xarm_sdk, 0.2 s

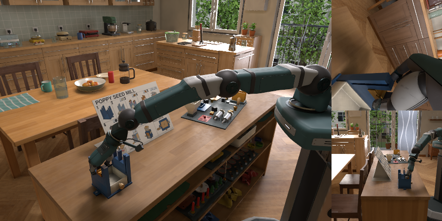R 832 212 912, 26 -35 -90, 65 75 -10, 15, tips 16 27 125, 15 69 126, 7 45 63. Base. Camera 522 883 1474, 9 -91 -42, -100 -10 1
arm.set_servo_cartesian([832.0, 212.0, 912.1, -173.8, 25.1, 141.6])
arm.set_gripper_position(131)
arm.move_thumb(15.6, 27.0, 125.0)
arm.move_index(15.0, 69.1, 125.8)
arm.move_middle(6.6, 44.6, 62.7)
base.move(0.0, 0.0, 0.0)

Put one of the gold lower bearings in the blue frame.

arm.set_servo_cartesian([831.8, 211.9, 912.2, -173.8, 25.1, 141.6])
arm.set_gripper_position(168)
arm.move_thumb(15.6, 22.3, 125.0)
arm.move_index(14.9, 70.1, 125.8)
arm.move_middle(6.6, 44.0, 69.7)
